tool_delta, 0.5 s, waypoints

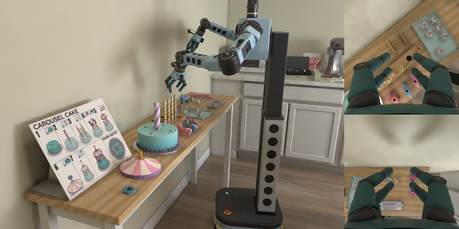R 136 240 2441, -46 87 20, 39 0 92, 34, tips 19 -25 131, 19 25 131, -19 25 131, -19 -25 131. L 11 398 1826, -22 87 43, 89 0 45, 45, tips 19 30 131, 19 -30 131, -19 -30 131, -19 30 131. Base. Camera 1483, 0 29 96, 100 0 0

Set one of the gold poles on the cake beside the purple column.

R500500500500500500501t500500500i500500500m500500500r500500500 L483499529500500500486t500492500i500508500m500508500r500492500 B500500500
